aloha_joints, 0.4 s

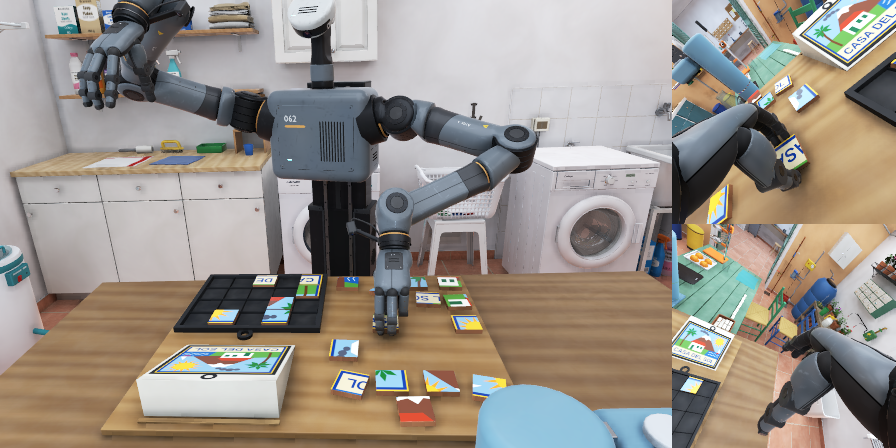R joints 93 79 -52 112 87 -92 55, 562 -200 453, 0 0 -100, 100 0 0, 96, tips 17 -13 122, 29 106 123, 6 107 125, -18 107 121. L joints 23 79 -54 128 24 -62 83, 511 269 28, 1 0 -100, -98 -20 -1, 48, tips 17 -13 124, 26 -77 125, 6 -77 125, -13 -40 66. Torso joints 717. Base. Camera 1251 410 497, -90 -29 -34, -29 96 -3
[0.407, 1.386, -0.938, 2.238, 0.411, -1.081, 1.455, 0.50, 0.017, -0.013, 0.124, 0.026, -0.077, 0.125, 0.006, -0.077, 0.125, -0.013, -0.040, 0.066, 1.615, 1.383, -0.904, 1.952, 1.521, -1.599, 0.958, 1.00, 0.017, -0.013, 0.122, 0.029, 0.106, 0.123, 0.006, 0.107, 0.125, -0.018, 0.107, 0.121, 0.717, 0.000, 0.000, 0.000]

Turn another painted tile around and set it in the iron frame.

[0.423, 1.478, -0.900, 2.316, 0.500, -0.992, 1.325, 0.33, 0.017, -0.023, 0.122, 0.026, -0.074, 0.124, 0.006, -0.073, 0.124, -0.013, -0.040, 0.062, 1.615, 1.382, -0.904, 1.950, 1.521, -1.599, 0.957, 1.00, 0.017, -0.013, 0.122, 0.029, 0.106, 0.124, 0.006, 0.107, 0.125, -0.018, 0.107, 0.121, 0.717, 0.000, 0.000, 0.000]
